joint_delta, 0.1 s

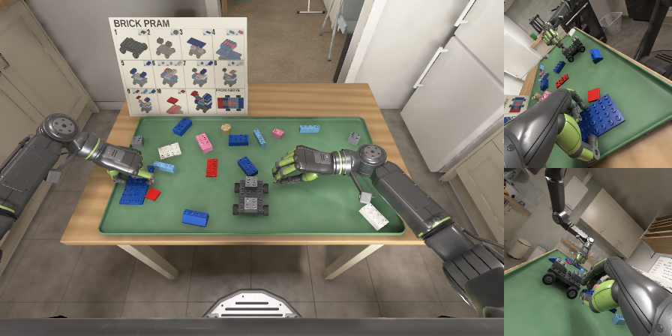R joints 25 35 -36 82 124 -65 -89, 432 -77 59, 1 69 -72, 2 72 69, 11, tips 15 34 124, 24 60 126, 6 60 125, -10 40 66, -21 39 60. L joints 32 48 -29 75 91 -87 -86, 446 329 11, 0 0 -100, 2 100 0, 35, tips 15 -13 110, 15 -81 112, 6 -44 74, -10 -40 66, -22 -39 60. Torso joints 456. Base. Head 0 55. Camera 94 1 594, 57 0 -82, 0 -100 0

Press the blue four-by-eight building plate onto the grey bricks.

R500500500500500500500501t500500500i500500499m500500500r500500500l500500500 L500499499497500500498495t501495497i500500500m500500500r500500500l500500500 B500500500 E501500
